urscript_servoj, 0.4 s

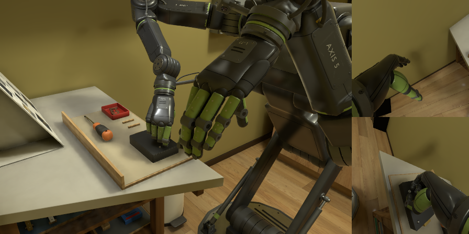R joints 100 45 -125 121 -132 34 -128, 416 -99 31, 0 0 -100, 68 73 0, 5, tips 18 33 106, 18 61 107, 7 44 74, -10 40 66, -22 39 59. L joints 63 23 -19 98 31 -115 22, 558 225 265, 0 0 -100, -100 0 0, 96, tips 15 12 123, 21 -106 124, 4 -106 125, -13 -107 122, -28 -104 102. Torso joints 399. Base. Camera 833 482 470, -55 -71 -44, -80 60 2
servoj([1.7379, 0.7879, -2.1774, 2.1204, -2.2968, 0.5909, -2.2366]) # right
rq_move(242) # right
set_thumb([0.018, 0.033, 0.106]) # right
set_index([0.018, 0.061, 0.107]) # right
set_middle([0.007, 0.044, 0.074]) # right
set_ring([-0.010, 0.040, 0.066]) # right
set_little([-0.022, 0.039, 0.059]) # right
servoj([1.1028, 0.3930, -0.3232, 1.7140, 0.5402, -2.0096, 0.3912]) # left
rq_move(0) # left
set_thumb([0.015, 0.012, 0.123]) # left
set_index([0.021, -0.106, 0.124]) # left
set_middle([0.004, -0.106, 0.125]) # left
set_ring([-0.013, -0.107, 0.122]) # left
set_little([-0.028, -0.104, 0.102]) # left
set_torso([0.399])
set_base([0.000, 0.000, 0.0000])

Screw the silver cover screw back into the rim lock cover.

servoj([1.8019, 0.7615, -2.2520, 2.0775, -2.1604, 0.4626, -2.4238]) # right
rq_move(241) # right
set_ring([-0.010, 0.040, 0.065]) # right
servoj([1.1022, 0.3930, -0.3231, 1.7154, 0.5402, -2.0099, 0.3914]) # left
